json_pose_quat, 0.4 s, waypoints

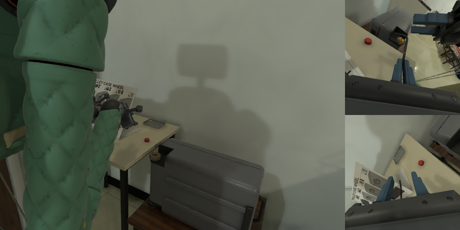R 597 -86 172, 88 2 -48, -37 -61 -70, 44. L 601 21 123, -16 -89 -43, -95 2 32, 5. Base. Camera -261 -535 559, 90 27 -35, 31 -95 7
{"right": {"position": [0.597, -0.086, 0.172], "rotation": [0.232, -0.776, 0.373, -0.453], "gripper": 0.044}, "left": {"position": [0.601, 0.021, 0.123], "rotation": [0.466, 0.650, -0.539, 0.264], "gripper": 0.005}, "base": [0.000, 0.000, 0.000]}

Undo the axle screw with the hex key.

{"right": {"position": [0.586, -0.083, 0.181], "rotation": [0.258, -0.752, 0.389, -0.465]}, "left": {"position": [0.601, -0.021, 0.136], "rotation": [0.524, 0.656, -0.467, 0.279], "gripper": 0.000}}
